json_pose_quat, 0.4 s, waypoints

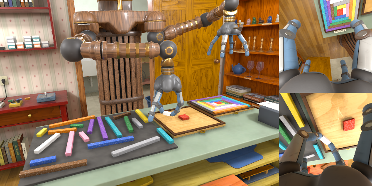R 676 43 75, 0 0 -100, 85 52 0, 38, tips 0 -30 179, 135 0 166, 0 28 178, -135 0 166. L 465 553 297, 0 0 -100, 57 -82 0, 195, tips 0 110 179, 110 0 179, 0 -110 179, -110 0 179. Camera 1461 -349 418, -91 30 -27, 32 95 -4
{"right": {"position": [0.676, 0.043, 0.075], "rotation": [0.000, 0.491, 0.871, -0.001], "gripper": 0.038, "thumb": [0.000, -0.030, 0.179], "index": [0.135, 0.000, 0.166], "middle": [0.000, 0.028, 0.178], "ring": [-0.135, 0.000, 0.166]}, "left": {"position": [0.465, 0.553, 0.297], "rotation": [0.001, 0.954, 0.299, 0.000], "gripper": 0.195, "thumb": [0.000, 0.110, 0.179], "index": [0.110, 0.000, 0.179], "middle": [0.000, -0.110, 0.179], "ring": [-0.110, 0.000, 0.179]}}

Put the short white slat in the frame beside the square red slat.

{"right": {"position": [0.665, 0.086, 0.067], "rotation": [0.002, 0.611, 0.791, 0.003], "gripper": 0.023, "thumb": [0.000, -0.028, 0.177], "middle": [0.000, 0.025, 0.177]}, "left": {"rotation": [0.001, 0.954, 0.300, 0.000]}}
